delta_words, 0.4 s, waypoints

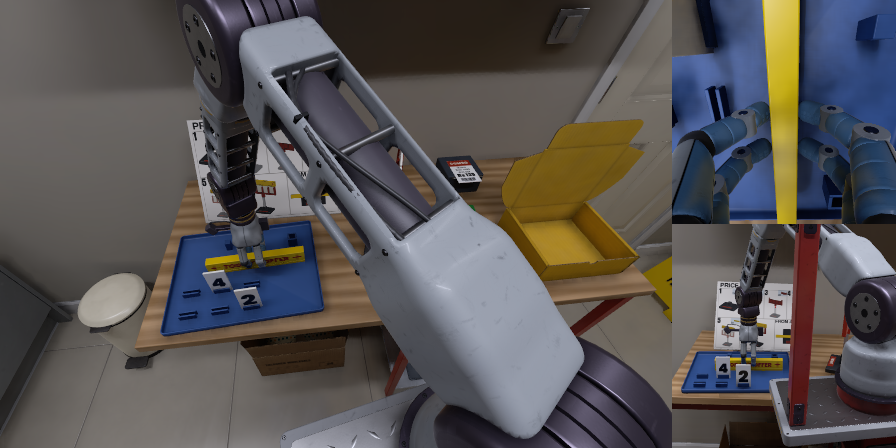R -214 663 494, 0 100 0, -17 0 99, 21, tips 18 -18 147, 18 19 147, -18 21 146, -18 -20 146. Base. Head -17 47. Camera 1505, 0 73 68, 100 0 0

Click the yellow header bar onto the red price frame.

R down 1 close 18t500510498i500489497m500490497r500511497 B500499500
